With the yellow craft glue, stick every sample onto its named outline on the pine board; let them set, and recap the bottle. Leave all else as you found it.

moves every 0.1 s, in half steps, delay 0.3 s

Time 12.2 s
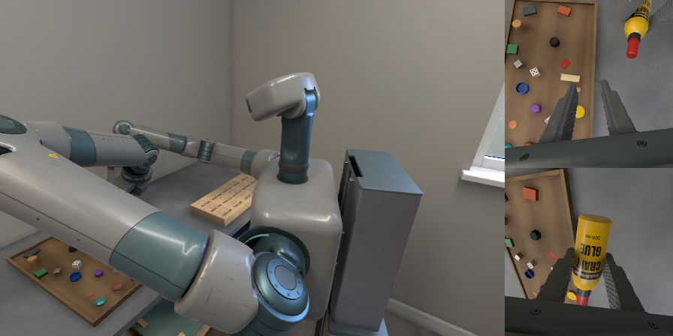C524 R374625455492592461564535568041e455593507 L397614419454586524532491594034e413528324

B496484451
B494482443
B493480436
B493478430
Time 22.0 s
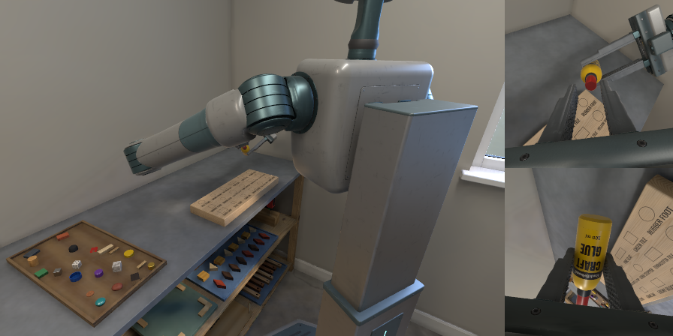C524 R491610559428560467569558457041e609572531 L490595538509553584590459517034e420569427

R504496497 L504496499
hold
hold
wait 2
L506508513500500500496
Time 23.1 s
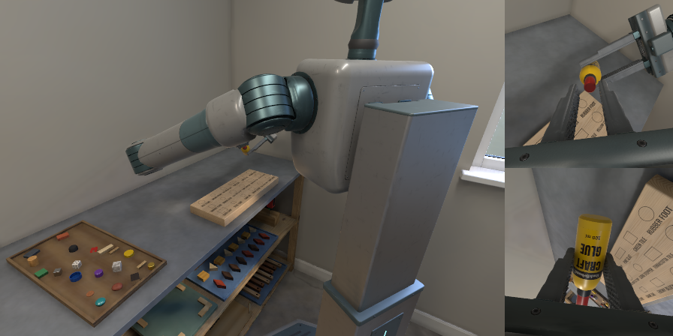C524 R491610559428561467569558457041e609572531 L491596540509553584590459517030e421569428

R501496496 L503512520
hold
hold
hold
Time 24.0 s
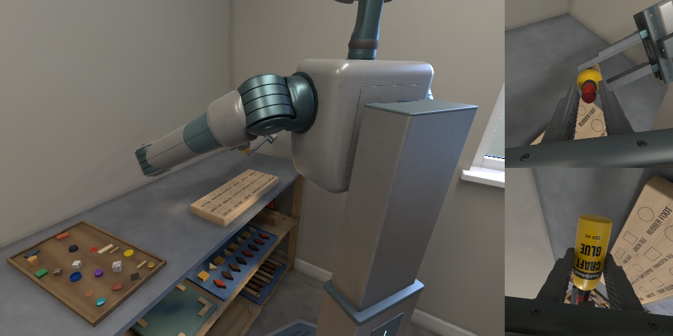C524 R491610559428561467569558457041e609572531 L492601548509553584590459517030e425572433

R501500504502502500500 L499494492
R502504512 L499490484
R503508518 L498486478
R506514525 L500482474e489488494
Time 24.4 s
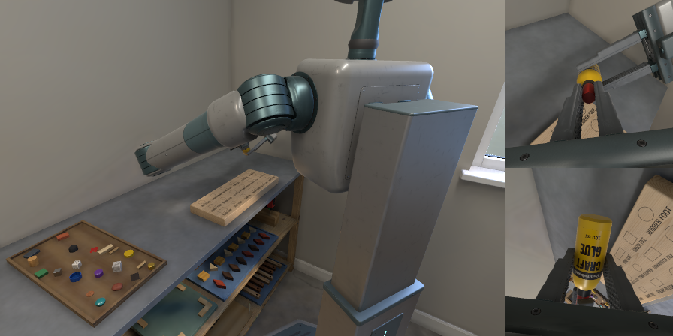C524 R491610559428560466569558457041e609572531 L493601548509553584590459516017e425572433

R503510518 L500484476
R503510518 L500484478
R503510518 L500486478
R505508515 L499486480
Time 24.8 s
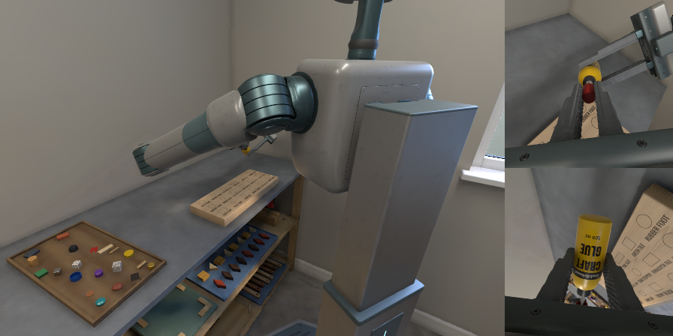C524 R491612562428561467569558457041e608572531 L492599545509553584590459517017e424572431

R504506511 L499490484
hold
L501496496
hold
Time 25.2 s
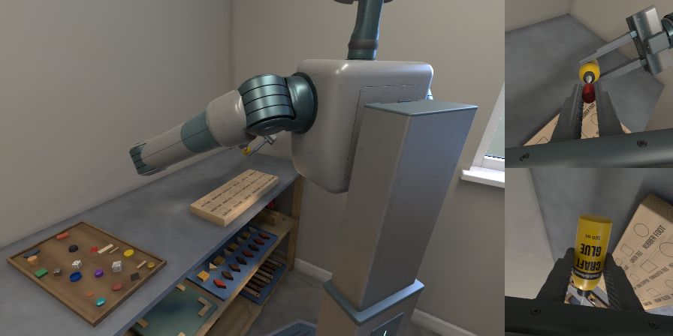C524 R492614565428561467569558457041e606572531 L492597542509553584590459517017e422570430

hold
R496496487507494503507 L488506476492502503500
R489496473515490508500 L473516450485506505500
R485494460526484512500 L454528421475508506500e452448453
R481494450533480513500 L441536400467510508500
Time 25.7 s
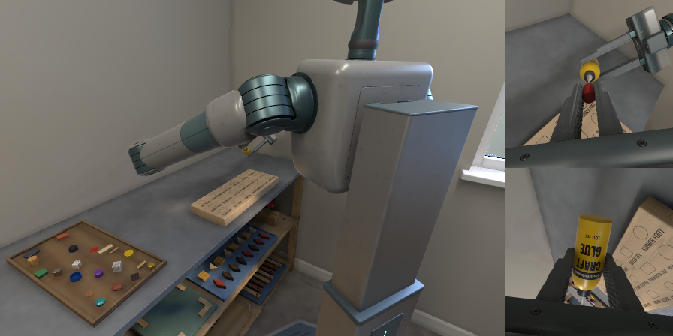C524 R492614566428561467569558457041e605572531 L492597541509553584590459517017e422570429

R479492447537478514500 L435542389463512510500
R478494443537476516500 L432544384459512511500
R478496443537476516500 L431544382459514511500
R478494443538476518500 L429544382459512511500
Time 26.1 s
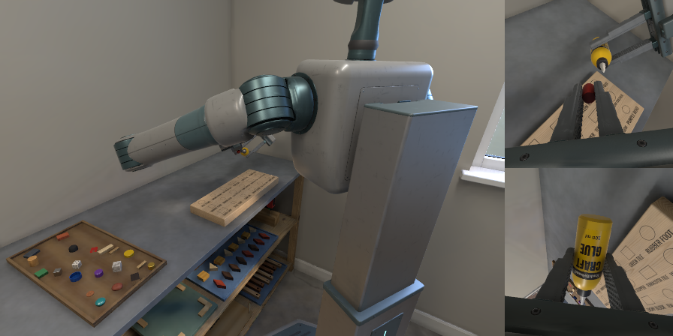C524 R489614560427561469568568472042e608574530 L484602529510565576592465518017e415564423

R476492443538476518500 L429544382459514511500e467440435
R476494443537476516500 L429542380457512511500e472444440
R476494443537476516500 L429540380457512511500e476448443
R478494443539476516500 L429540380457512511500
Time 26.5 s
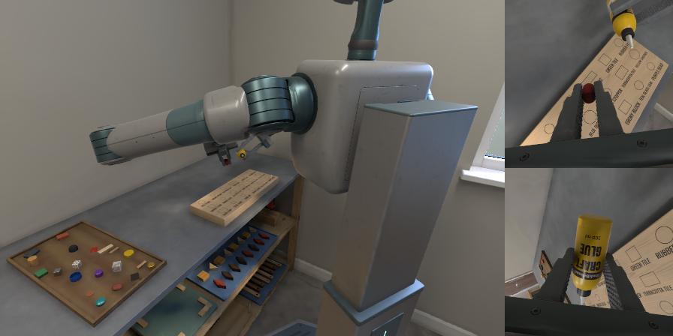C524 R485613551426561473564577497042e610577529 L472609510510580559595475518017e407554410

R478494443539476516500 L429540382459512511500
R478494443537476516500 L429540380459514511500
R478492443537476516500 L429538380459514511500
R478492443538476518500 L429540380459512511500
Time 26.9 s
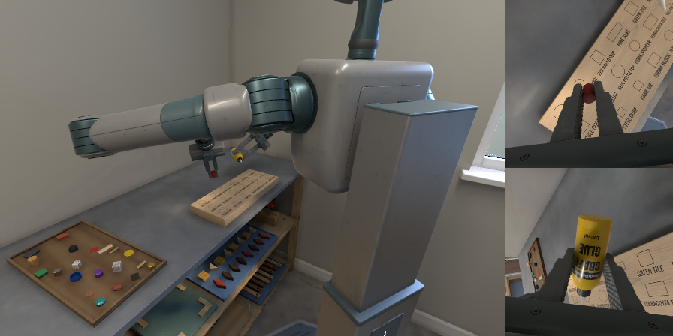C524 R481613542424560476556580523042e611580527 L460616491508592538598485515017e403545400

R478492443539476518500 L432546386459512511500
R478494443539476516500 L438556395461512511500
R478494443537476516500 L454576421471508509500e501510492
R477492445537476516500 L471592448
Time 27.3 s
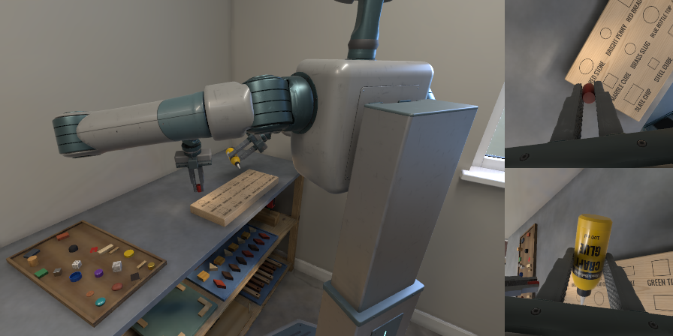C524 R476612533422558479544576547042e611582525 L447623471504599516599494510017e401541390

R479492445537476516500 L485594474
R478492443539476516500 L496584489
R478492443539476518500 L501564496
R478492443539476518500 L502546498
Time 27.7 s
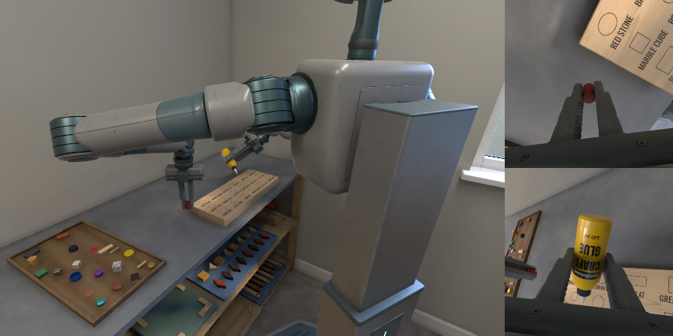C524 R472612524420556480530567568042e611584524 L439636459500600501600500506017e401542387

R478492441538476518500 L502524500
R478492443537478516500 L502512500500500500500
R480494444535478514500
R482494452533480513500
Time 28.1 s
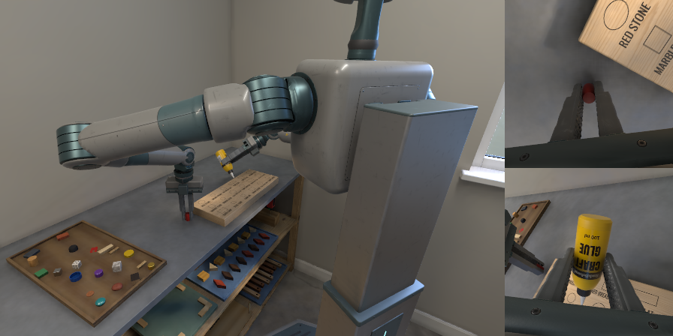C524 R468611515417553482514551585042e609586522 L439647458500600500600500506017e402547388

R487494462526484510500
R491494471518488509500 L504496499
R495494483511494506500
R500496490
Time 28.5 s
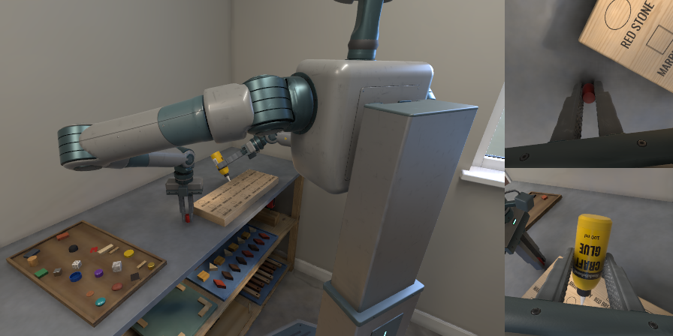C524 R464610506415550481499534594042e606588521 L439648458500600500600500506017e403548388

hold
hold
hold
L502498500
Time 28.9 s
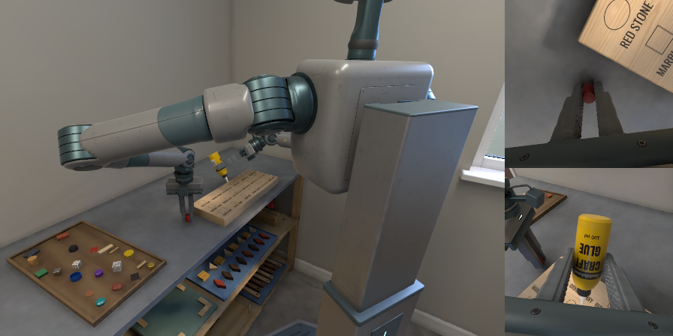C524 R463610503415549482495527596042e605589520 L439648458500600500600500506017e403548388

hold
L502500500
L504504499
L504510499
L504512499
L502512498
L502512498
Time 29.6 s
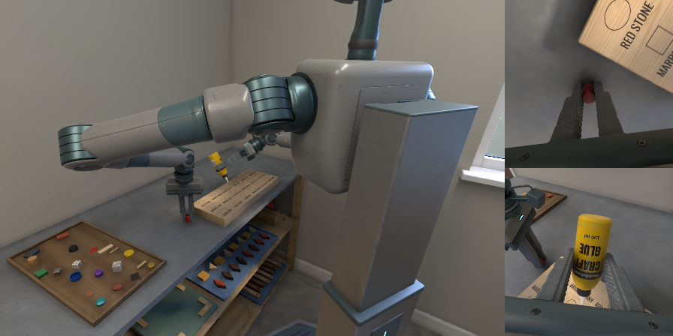C524 R463610503415549482495527596042e605589520 L439649458500600500600500506017e403548388

L502498500
L502498498
hold
hold
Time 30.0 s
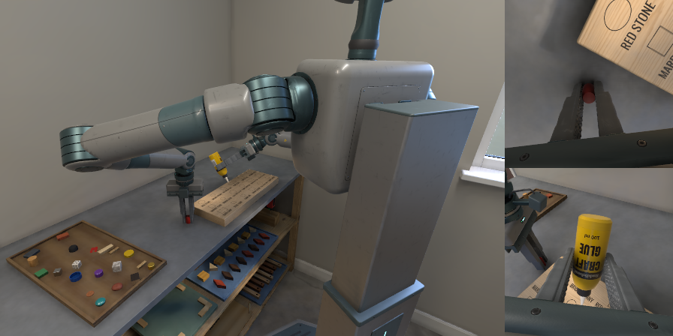C524 R463610503415549482495527596042e605589520 L439650459500600500600500506017e403549389

hold
hold
L502498498500500500539
hold
hold
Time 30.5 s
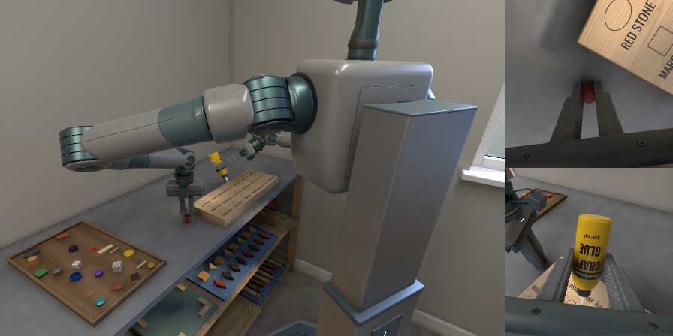C524 R463610503415549482495527596042e605589520 L439650459500600500600500506017e403549389

hold
L504494499
L504472499
L504444499
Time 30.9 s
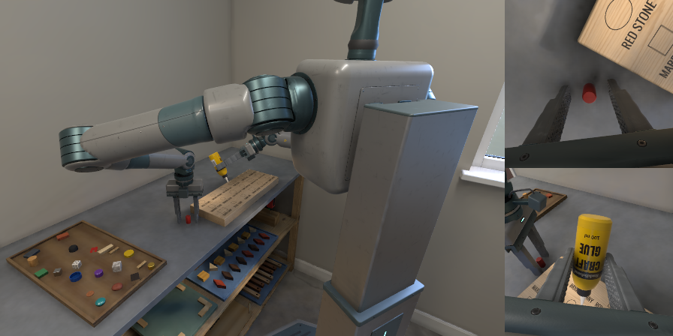C524 R463610503415549482495527596042e605589520 L439650458500600500600500506056e403549389

L502410500
L499390496
L479398481500490500500
L455420463500480500500
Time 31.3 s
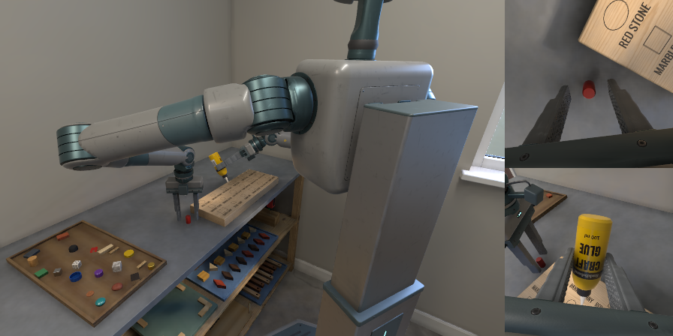C524 R463610503415549482495527596042e605589520 L439645458500600500600500506056e402548388

L427454441498468500500
L411480428498460500500
L401496419498454500500
R502498502 L397502418500452500500
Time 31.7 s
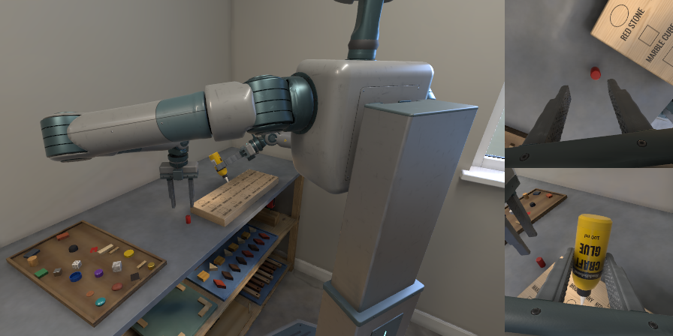C524 R463610503415549482495527596042e605589520 L434630455500600501599500513056e401540382

R502500522 L395504418500452502500
R500504547 L395504418500454502500
R497508578 L397506418500454502500
R495512600 L397506420500454502500
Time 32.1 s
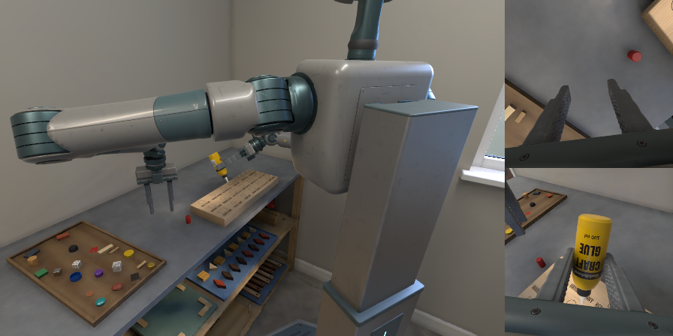C524 R463610503415549482495527596042e605589520 L418629443500600500593500538056e402535366

R495514614 L399514420500452500500
R496516618 L402522423500454500500
R501530599 L411532428500456502500
R508546572 L423540438500460502500
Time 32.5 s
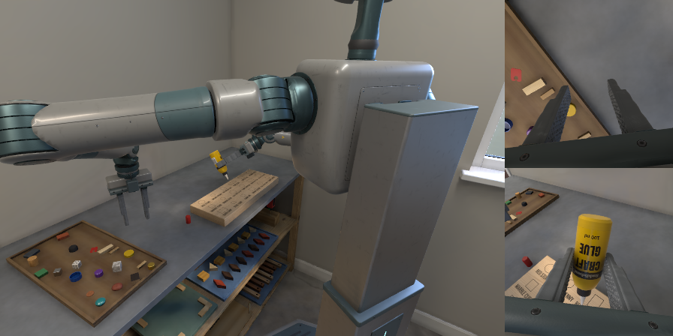C524 R462612516415549481495527596042e605585523 L400630430500600500580500561056e404530353

R513552540 L439538451500468502500
R515546518 L458532465500476502500
R511530504 L476518478
R508514499 L490508488
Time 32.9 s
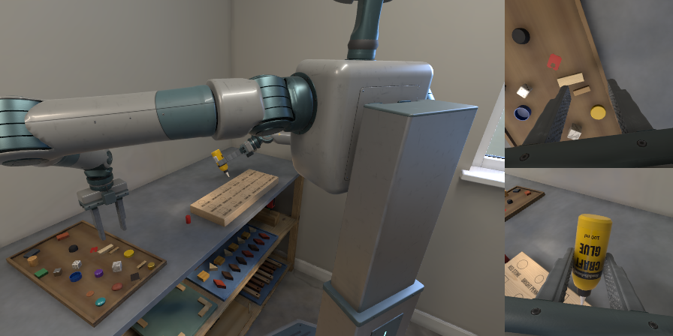C524 R462618532415549481495528596042e603582525 L385636419500600500562500578056e406527347

hold
L502498498498498500500
hold
hold
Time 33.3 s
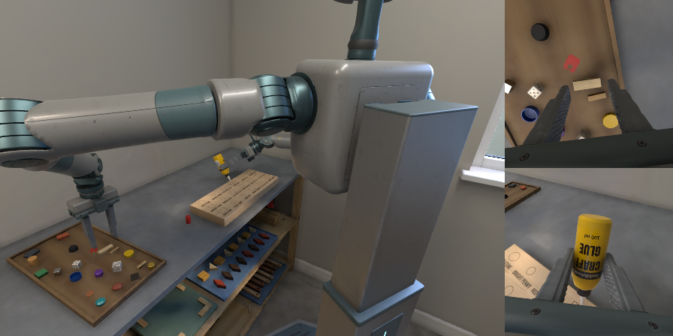C524 R463623533415549482495527596042e603585523 L381640415500600500556500583056e406528346

hold
R506502497 L502512500502500500500
R510508496 L502524498
R513512496 L501534496
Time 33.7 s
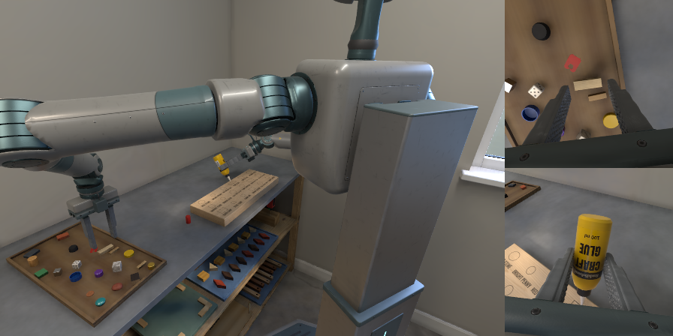C524 R463623533415549482495527596042e603585523 L381640415500600499555501584056e406528347

R513512496500498500500 L501532496
R510508496 L504530497
L504526497
hold
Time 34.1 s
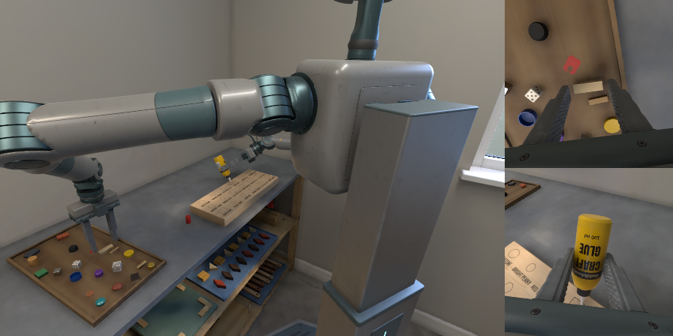C524 R464625533415549482495527596042e604586522 L380644415500600500555500583056e406529348

L502508500
hold
hold
hold
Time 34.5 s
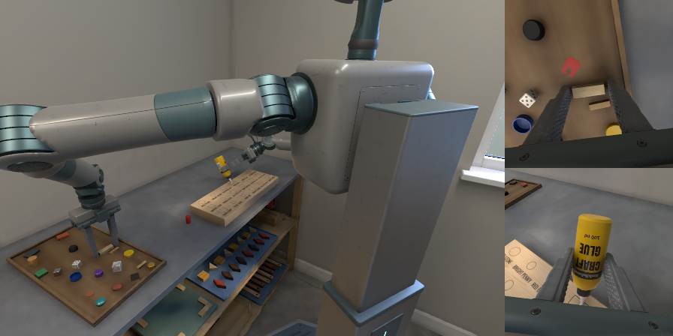C524 R465625532415549481494527596042e605586522 L380648415500600500555500584056e405531349

L504496499500500500485
hold
hold
L502498500
R504498497 L502492500
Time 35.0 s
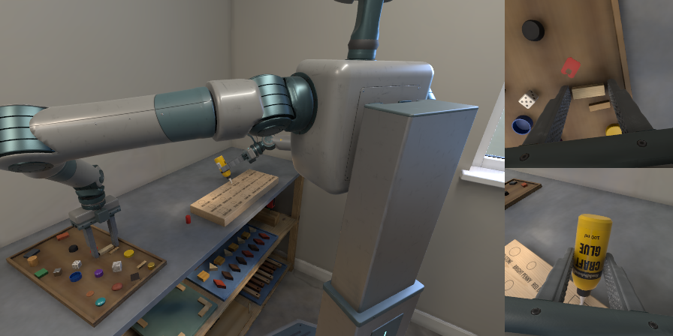C524 R465625532415549481494527596042e605586522 L380649415500600500555500583054e405531350

R498474500 L502468500500500500495
R491446508 L504436501
R498424537 L516408513
R513428567 L532396531
R533450600 L555416560
